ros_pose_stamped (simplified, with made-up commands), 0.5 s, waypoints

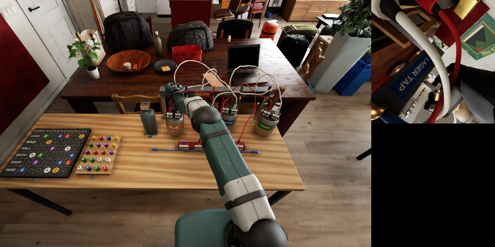R 902 222 320, 94 -34 -7, 34 94 -2, 9, tips 15 30 106, 18 63 108, 6 45 63. Base. Camera 18 172 949, 65 -1 -76, -1 -100 0
pose: {position: {x: 0.9020, y: 0.2219, z: 0.3200}, orientation: {x: 0.121, y: 0.720, z: -0.126, w: 0.672}}
gripper: {position: 0.0088}
thumb: {thumb_x: 0.0153, thumb_y: 0.0300, thumb_z: 0.1057}
index: {index_x: 0.0181, index_y: 0.0629, index_z: 0.1077}
middle: {middle_x: 0.0062, middle_y: 0.0447, middle_z: 0.0627}
base: {forward: 0.0000, left: 0.0000, turn_left: 0.000}

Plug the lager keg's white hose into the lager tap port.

pose: {position: {x: 0.9018, y: 0.2201, z: 0.3328}, orientation: {x: 0.148, y: 0.786, z: -0.115, w: 0.589}}
gripper: {position: 0.0099}
thumb: {thumb_x: 0.0174, thumb_y: 0.0294, thumb_z: 0.1058}
index: {index_x: 0.0181, index_y: 0.0649, index_z: 0.1076}
middle: {middle_x: 0.0062, middle_y: 0.0437, middle_z: 0.0721}
base: {forward: -0.0001, left: 0.0000, turn_left: -0.001}
